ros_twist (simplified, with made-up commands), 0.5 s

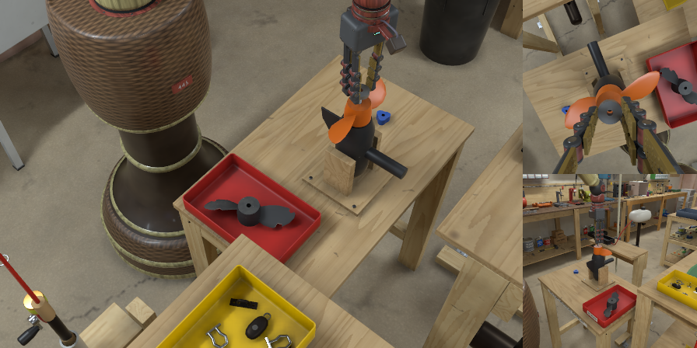R 635 148 305, 1 0 -100, -21 -98 -1, 34. Camera 1144 -529 1162, -46 37 -81, 67 74 -4

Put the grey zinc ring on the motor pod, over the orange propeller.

twist: {linear: {x: 0.002, y: 0.000, z: -0.011}, angular: {x: 0.00, y: 0.00, z: 0.00}}
gripper: {position: 0.000}
